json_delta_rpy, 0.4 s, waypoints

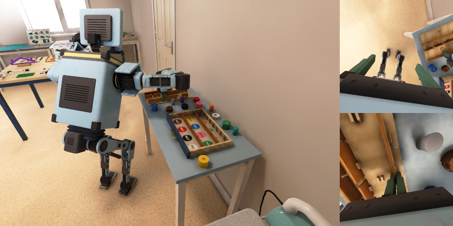R 369 -361 21, 1 0 -100, -80 -60 0, 5. L 366 16 303, 0 0 -100, 0 -100 0, 110. Base. Camera -846 -826 720, 80 27 -54, 31 -95 -2

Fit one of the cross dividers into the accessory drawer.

{"right": {"position": {"x": 0.0, "y": 0.0, "z": 18.0}, "rotation": {"roll": -0.5, "pitch": -0.1, "yaw": 0.0}, "grip": 0.00}, "left": {"position": {"x": 0.1, "y": 0.2, "z": 0.2}}, "base": {"forward": 0.0, "left": 0.1, "turn_left": 0.0}}
